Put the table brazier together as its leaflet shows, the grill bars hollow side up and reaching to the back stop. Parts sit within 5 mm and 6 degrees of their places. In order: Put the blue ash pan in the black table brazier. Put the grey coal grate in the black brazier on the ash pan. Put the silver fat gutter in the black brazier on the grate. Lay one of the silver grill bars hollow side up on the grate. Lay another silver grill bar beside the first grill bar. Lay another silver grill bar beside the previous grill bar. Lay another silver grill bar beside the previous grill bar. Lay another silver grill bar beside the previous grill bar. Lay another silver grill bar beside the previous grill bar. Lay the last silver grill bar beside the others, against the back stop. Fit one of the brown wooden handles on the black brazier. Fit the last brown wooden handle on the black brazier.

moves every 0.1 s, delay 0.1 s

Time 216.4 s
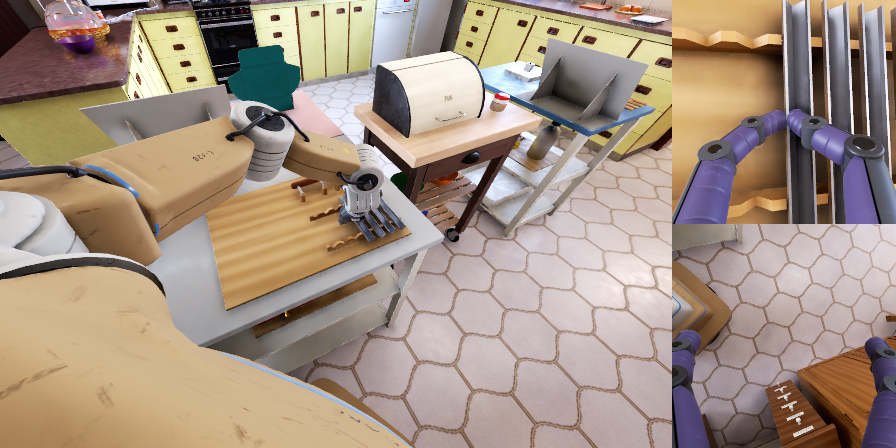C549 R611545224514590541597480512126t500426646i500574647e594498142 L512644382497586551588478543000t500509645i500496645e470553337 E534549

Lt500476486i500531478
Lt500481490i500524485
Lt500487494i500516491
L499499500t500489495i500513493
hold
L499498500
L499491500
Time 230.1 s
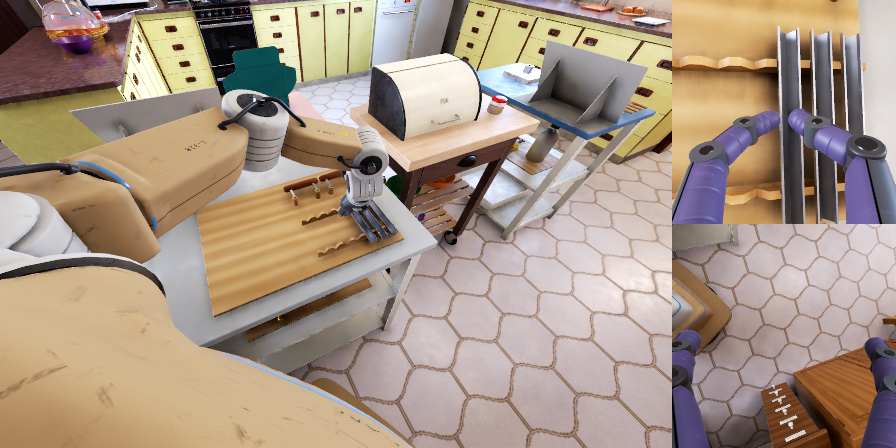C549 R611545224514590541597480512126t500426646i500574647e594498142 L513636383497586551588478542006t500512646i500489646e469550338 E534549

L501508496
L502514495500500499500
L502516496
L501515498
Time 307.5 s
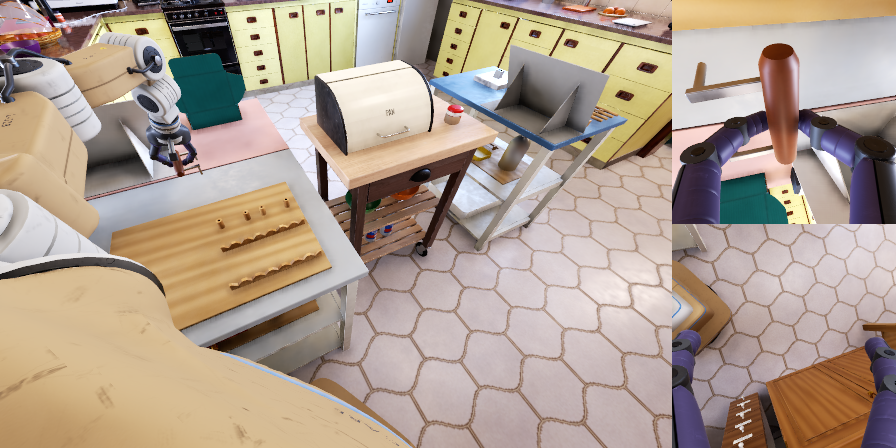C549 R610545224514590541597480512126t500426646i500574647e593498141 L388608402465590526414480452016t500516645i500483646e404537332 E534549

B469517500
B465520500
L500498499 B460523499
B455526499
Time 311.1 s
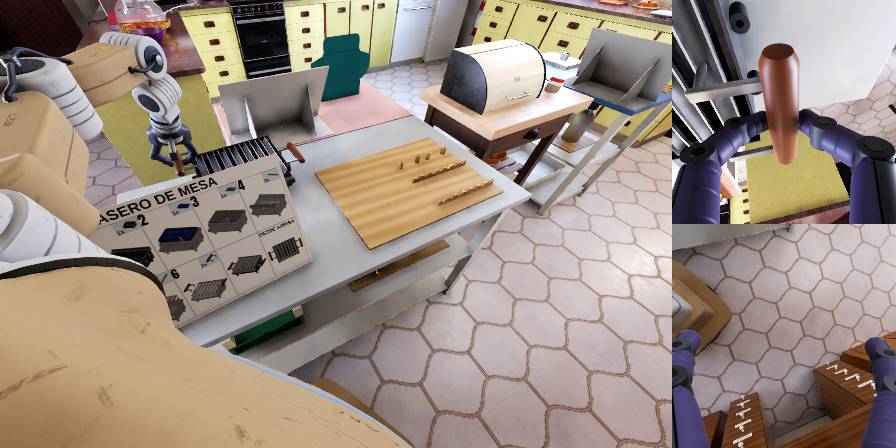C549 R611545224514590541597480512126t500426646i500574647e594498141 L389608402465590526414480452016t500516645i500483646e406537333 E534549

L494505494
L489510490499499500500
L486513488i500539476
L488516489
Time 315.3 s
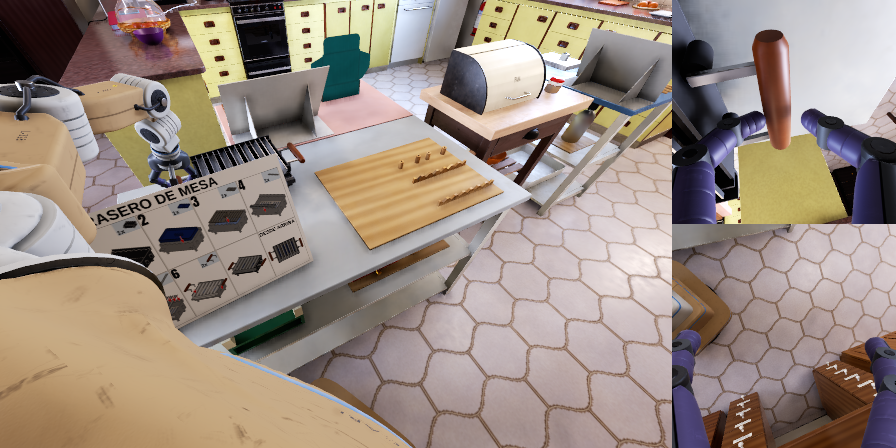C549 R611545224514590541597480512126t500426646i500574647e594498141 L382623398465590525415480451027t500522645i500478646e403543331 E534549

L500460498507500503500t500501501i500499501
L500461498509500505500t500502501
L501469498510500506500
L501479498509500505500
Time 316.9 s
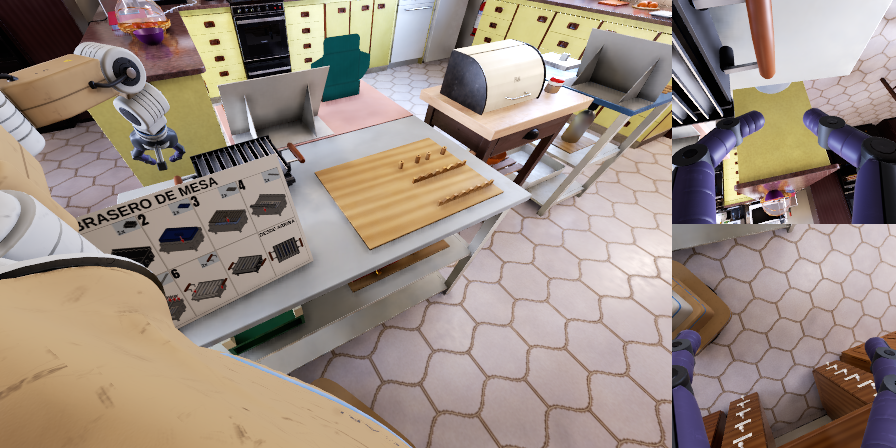C549 R611545224514590541597480512126t500426646i500574647e594498142 L383603398457581541417482448030t500523646i500477647e392538322 E534549

done
